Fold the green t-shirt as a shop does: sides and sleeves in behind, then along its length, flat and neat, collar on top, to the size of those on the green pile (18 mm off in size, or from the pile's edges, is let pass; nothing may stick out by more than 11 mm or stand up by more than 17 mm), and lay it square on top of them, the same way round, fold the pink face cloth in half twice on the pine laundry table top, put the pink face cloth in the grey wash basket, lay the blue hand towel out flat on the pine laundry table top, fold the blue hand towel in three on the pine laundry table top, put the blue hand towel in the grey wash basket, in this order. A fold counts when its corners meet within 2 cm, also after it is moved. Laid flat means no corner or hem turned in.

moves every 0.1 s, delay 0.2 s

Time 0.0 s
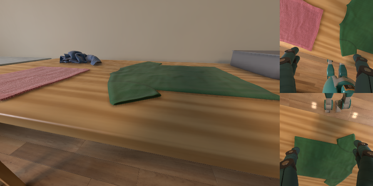C527 R531474292501600500400501494126t500425646i512574647m488574647e604428287 L448461329500600500600500506126t500575645i512426647m488426647e399418274 E497527

hold
R500497500e499502503 L500497500e499502502
R500490499e498503506 L500489499501500500500e498503505
R500482499501500500500e496499507 L500481499e498500506
R500475499e496494506 L500474499501500500500e501494506
R500473499501500500500e496489503 L501472499e503489504
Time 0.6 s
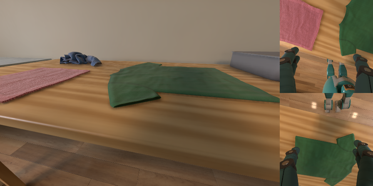C527 R531473291501600500400501494126t500425646i512574647m488574647e604432289 L448459328500600501600499506126t500575645i512426647m488426647e398422276 E497527

R500476499e497486500 L501475499e503487502
R500478500e498484497 L500477499501500500500e503484499
R500480500e498484496 L500479499e503484497
R500484499e499487496 L500484500e504486498
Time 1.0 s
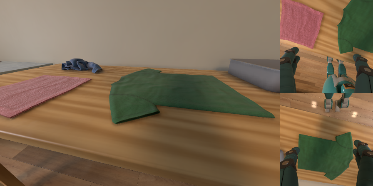C527 R531473289501600501400501494126t500425646i512574647m488574647e602437287 L448458326501600503600499506126t500575645i512426647m488426647e399427275 E497527

R500484500501500500500e499487495 L500484500e505486498
R500485500e498488494 L501485500e506487497
R500487501499500500500e498490493 L500488501499500500500e507488497
R500492502e498492491 L500494503e508490496
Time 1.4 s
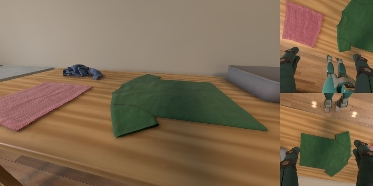C527 R531475288501600502400501494126t500425646i512574647m488574647e602441284 L448460325500600503600499507126t500575645i512426647m488426647e401431272 E497527

R500501503498500499500e498503498 L500505504498500500500e506501501
R500504502e498507502 L500507503e502506504
hold
hold
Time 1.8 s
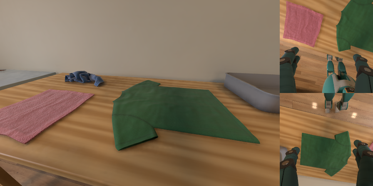C527 R531483288501600499400501494126t500425646i512574647m488574647e601449282 L448469325501600500600499507126t500575645i512426647m488426647e404439272 E497527

hold
hold
B505496491
B514490475
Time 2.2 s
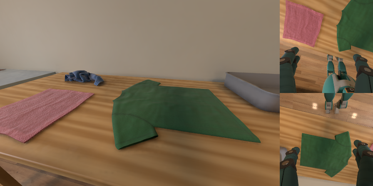C527 R531482288501600500400501494126t500425646i512574647m488574647e601449282 L448468325501600501600499507126t500575645i512426647m488426647e404438272 E497527

R502500503 B523482457
B529476445
B532474440
B530476443
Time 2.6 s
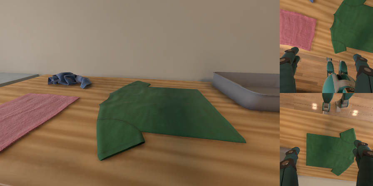C527 R531482288501600500400501494126t500425646i512574647m488574647e598448282 L448468325501600500600499506126t500575645i512426647m488426647e401438267 E497527

B525480452
L498498497500500500500 B517486467
B508494485
R498499497500500500500
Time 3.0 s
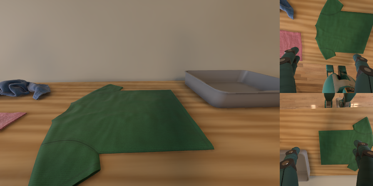C527 R531482288501600499400501494126t500425646i512574647m488574647e599448281 L448468325500600500600500507126t500575645i512426647m488426647e403438270 E497527

hold
hold
hold
hold
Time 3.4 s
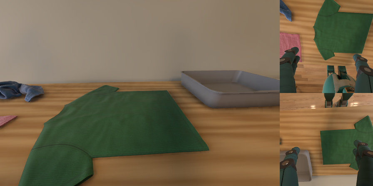C527 R531481288501600500400501494126t500425646i512574647m488574647e601449282 L448467325501600500600499507126t500575645i512426647m488426647e404438272 E497527

hold
hold
R500500500500502500500t500503500i500497500m500497500 L500501498500502500500t500497500i500503500m500503500
R501501501500504500500t500512500i500489500m500489500e503494497 L500502496500504500500t500488500i500512500m500512500e497497497
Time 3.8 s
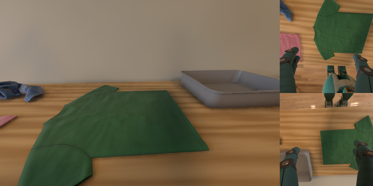C527 R531481288501600499400501494126t500425646i512574647m488574647e601448282 L448468325500600500600499506126t500575645i512426647m488426647e404438272 E497527

R501502502500506500500i500488500m500488500e504491495 L500503494500506500500t500488500i500512500m500512500e494495494
R501501502500507500500t500510499i500489499m500489499e504491494 L500503492500508500500t500489500i500511500m500511500e494495494
R502502503500509500500t500507499i500490499m500490499e505490493 L500505490500510500500t500493500i500511500m500511500e493495493
R502504503500512500500t500506500i500489500m500489500e506489493 L500508489500511500500t500494500i500511500m500511500e491495492
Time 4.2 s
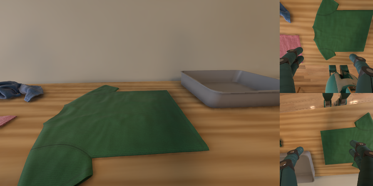C527 R532482289501600499400501504105t500438646i512560647m488560647e602446280 L448469322500600500600500495105t500562646i512439647m488439647e402437270 E497527

R502507504500513500500t500506500i500488500m500488500e505494495 L500511486500513500500t500495500i500511500m500511500e488500492
R503508504500514500500t500506500i500487500m500487500 L501513484499515500500t500494500i500511500m500511500e488504493
R503509504501516501500t500507500i500488500m500488500 L501514484500516499500t500493500i500511500m500511500
R503513504500516501500t500508500i500488500m500488500 L501517483499516500500t500492500i500511500m500511500
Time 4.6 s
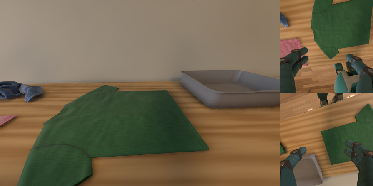C527 R533485290501600499403501524084t500445646i512546646m488546646e604443278 L448474316500600500597500475086t500555646i512452647m488452647e397436266 E497527

R502514504500516500500t500509500i500488500m500488500 L501518483500516500500t500491500i500511500m500511500
R502515504500516500500t500509500i500489500m500489500 L501519483500516500500t500491500i500512500m500512500
R502516504500515500500t500509500i500495500m500495500 L500520483499516500500t500491500i500506500m500506500
R502517504500515500500t500509500i500495500m500495500 L500522482499516500500t500492500i500505500m500505500
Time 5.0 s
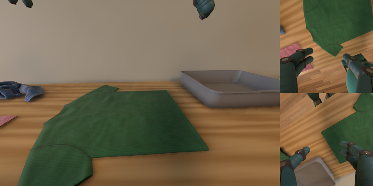C527 R534491292500600499411501545064t500454646i512535647m488535647e606445278 L449481309500600501589500455066t500546646i512464647m488464647e392440264 E497527

R502519504500516500500t500511500 L501523482500516499500t500490500i500504500m500504500
R503520504501516500500t500502500 L501524482500516499500t500497500i500501500m500501500
R502521503501515500500t500511498i500490498m500490498 L501525482500516500500t500493498i500508498m500508498
R502522503500515500500t500505500i500499500m500499500 L501526482500516500500t500496500i500501500m500501500
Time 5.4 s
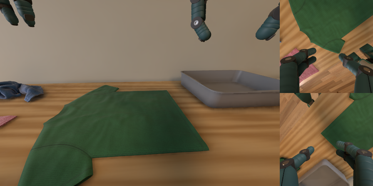C527 R535500294500600500426500567049t500464646i512530647m488530647e607448278 L449493300500600500573500432051t500537646i512469647m488469647e387444261 E497527

R502522503500516500500t500510498i500494499m500494499 L501527482499516500500t500492499i500505499m500505499
R502523503500516500500t500500501i500504501m500504501 L501527482499516500500t500485497i500510498m500510498
R502524503500515500500 L501528481500516500500t500499500i500499500m500499500
R502525503500515500500 L501529481500516499500
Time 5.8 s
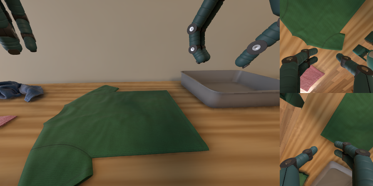C527 R536510295501600499444501583039t500471645i512527646m488527646e608452278 L450505292500600500554500416032t500526644i512476645m488476645e384450259 E497527

R502525503501516501500t500499500 L501529481500517499500
R502525503501516501500 L501530481500516500500t500503501
R502525503500515500500 L501530481500515500500
R501526503500515500500 L501531481499514500500
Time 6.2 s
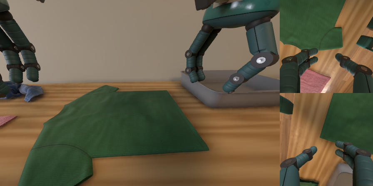C527 R536522296500600500465500594043t500469645i512529647m488529647e609458278 L450518284500600500532500405043t500531646i512471646m488471646e381456258 E497527

R501529502500513500500 L501533481499511500500i500499500m500499500
R501530502500511500500 L501535481500509500500
R502530502500509500500 L501535482500508500500
R501528502500507500500 L501532484500506500500
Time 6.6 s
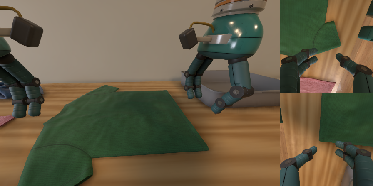C527 R537533297500600500482500598043t500469645i512529647m488529647e609464279 L451531277500600500517500401044t500531646i512470646m488470646e379463257 E497527

R501526501500506500500 L501528487500505500500
R501522501501505500500 L501523489500504499500
R501516501501503500500 L500518491500503499500e500508499
R500512501500502500500 L500513494500502500500
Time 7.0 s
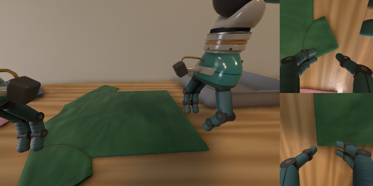C527 R537545298500600500492500600043t500469645i512529647m488529647e609471280 L451545270500600500508500400044t500531646i512470646m488470646e379471257 E497527

R500506501 L500506497
L500502499500501500500
hold
R500500499
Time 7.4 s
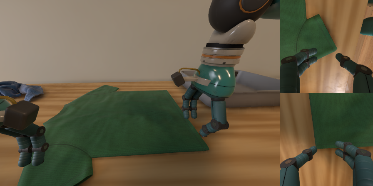C527 R537547298500600500493500600043t500469645i512529647m488529647e608473280 L451547269500600500506500400044t500531646i512470646m488470646e379473257 E497527

hold
L500500500
R501502500 L500502500
R501506500 L500506500
R501509499 L500509500
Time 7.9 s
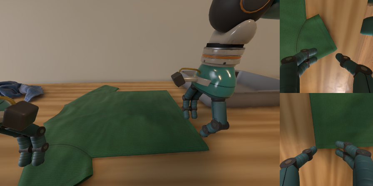C527 R537547298500600500493500600043t500469645i512529647m488529647e608473280 L451548269500600500506500400044t500531646i512470646m488470646e379473257 E497527

R501512499 L500512500
R502513499 L500513500
R502513499 L500513501
R502512499 L500512501
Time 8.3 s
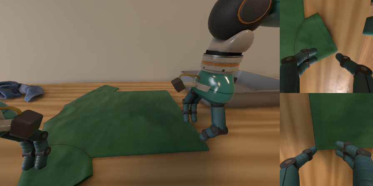C527 R538552297500600500493500600043t500469645i512529647m488529647e609476279 L451552269500600500506500400044t500531646i512470646m488470646e379476258 E497527

R502510499 L500510500
R501507499 L500507500
R500503500
hold
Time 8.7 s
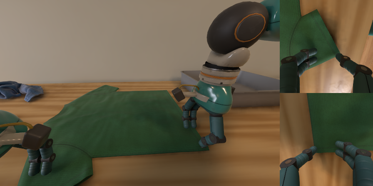C527 R539556297500600500493500600043t500469645i512529647m488529647e609478279 L451557269500600500506500400044t500531646i512470646m488470646e380479258 E497527

hold
R500502500 L500502500
R500504500 L500504500
hold
